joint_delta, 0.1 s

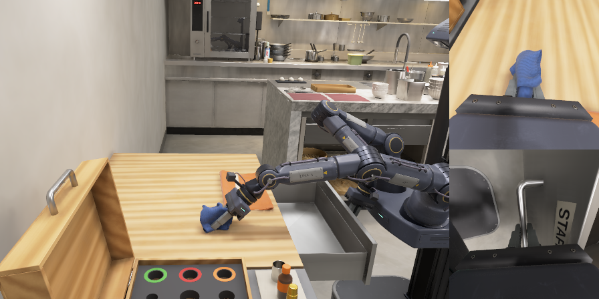R joints -12 67 44 133 -103 69 47, 283 14 734, 35 0 -94, 94 0 35, 12. L joints 5 70 7 28 -34 35 9, 848 276 870, 72 5 -69, 7 -100 -1, 23. Torso joints 425. Base. Camera 912 1321 1485, -8 -94 -33, -100 7 3

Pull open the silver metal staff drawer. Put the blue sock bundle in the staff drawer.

R505500499499499495497538 L502501504500503502498490 B500500500
